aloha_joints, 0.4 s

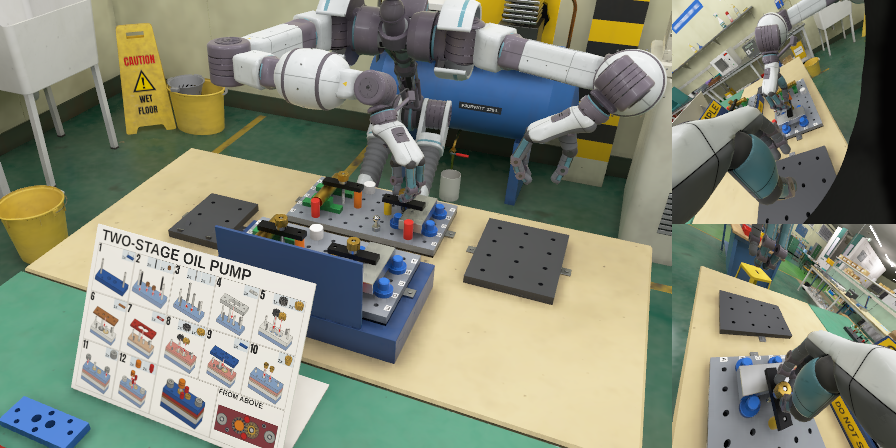R joints 129 19 -88 101 70 -63 41, 719 199 96, 0 0 -100, 69 73 0, 10, tips 11 42 152, 35 72 154, 8 72 154. L joints 124 69 -69 79 120 -95 -64, 716 501 198, -1 1 -100, -17 99 1, 40, tips 21 -28 153, 33 -88 155, 9 -88 155. Torso joints 289. Base. Camera 2013 505 877, -78 -29 -55, -35 94 -1
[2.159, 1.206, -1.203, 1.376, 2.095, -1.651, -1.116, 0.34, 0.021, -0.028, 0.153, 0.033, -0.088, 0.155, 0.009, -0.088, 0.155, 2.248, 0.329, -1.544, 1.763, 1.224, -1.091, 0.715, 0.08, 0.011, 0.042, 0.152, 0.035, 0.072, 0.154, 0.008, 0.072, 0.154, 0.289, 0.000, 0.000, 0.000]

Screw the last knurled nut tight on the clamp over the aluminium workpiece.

[2.158, 1.207, -1.203, 1.376, 2.096, -1.650, -1.117, 0.34, 0.022, -0.027, 0.153, 0.033, -0.088, 0.155, 0.009, -0.088, 0.155, 2.220, 0.310, -1.509, 1.784, 1.122, -1.191, 0.869, 0.00, 0.029, 0.072, 0.141, 0.031, 0.056, 0.148, 0.008, 0.061, 0.149, 0.289, 0.000, 0.000, 0.000]
